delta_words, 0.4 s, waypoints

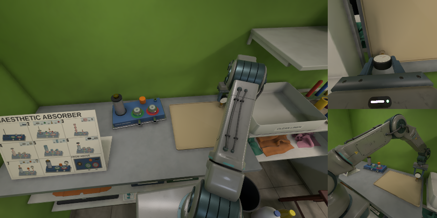R 371 648 685, -1 100 0, -100 -1 -9, 51. Base. Camera 723, 0 73 68, 100 0 0

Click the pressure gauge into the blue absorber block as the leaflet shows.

R left 52 up 40 away 1 ccw 1 close 10 B500500500
